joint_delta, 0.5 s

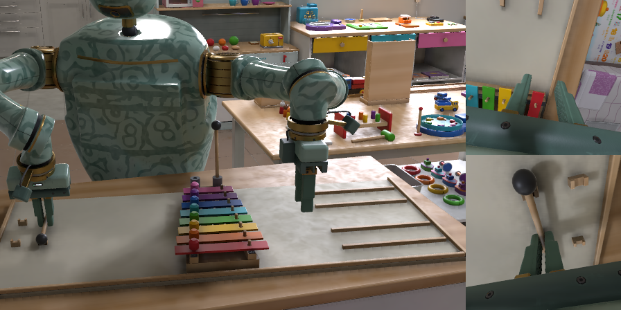R joints 111 7 -104 63 -107 115 -3, 555 -52 893, -25 -8 -97, 32 -95 0, 7. L joints 109 54 -79 64 136 -134 -14, 588 461 989, 0 0 -100, 96 29 0, 35. Torso joints 219. Base. Camera 1628 495 1456, -93 -14 -35, -16 99 0

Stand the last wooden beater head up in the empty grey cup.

R526561588735437418611493 L501500500500501499501500 B500500500
